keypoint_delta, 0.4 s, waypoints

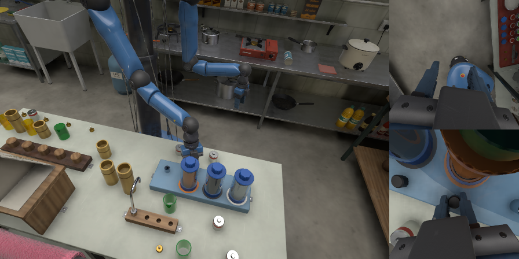R 41 865 609, 10 94 -33, -96 0 -29, 23. L 324 833 1077, 7 100 -6, -62 0 -79, 56. Base. Camera 925, 4 70 71, 100 -6 0

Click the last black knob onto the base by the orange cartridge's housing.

R499516500479501494523501507 L500500500 B500500500
